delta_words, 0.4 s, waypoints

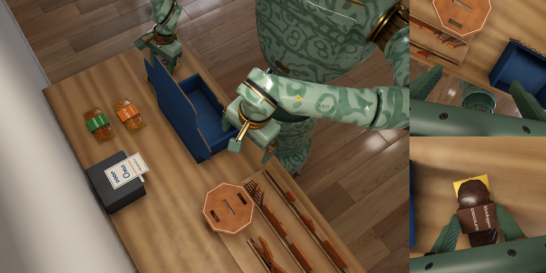R -109 924 708, -12 98 -17, -78 1 62, 57. L 120 738 358, 0 100 0, -72 0 69, 110. Base. Camera 1793, 3 89 45, 100 -3 0

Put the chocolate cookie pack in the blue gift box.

R left 1 up 25 close 2 B500500500
